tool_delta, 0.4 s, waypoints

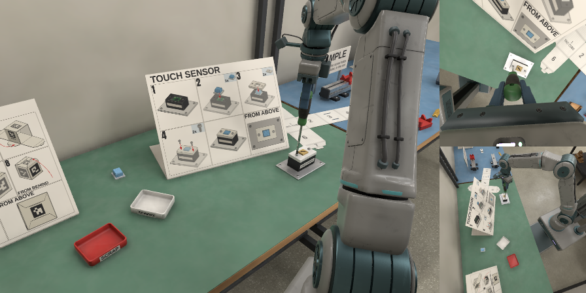R 240 408 864, 0 100 -1, 38 1 92, 31. Base. Camera 636, 1 54 84, 100 -2 0

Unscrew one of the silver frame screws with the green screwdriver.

R499500504500499395495 B500500500
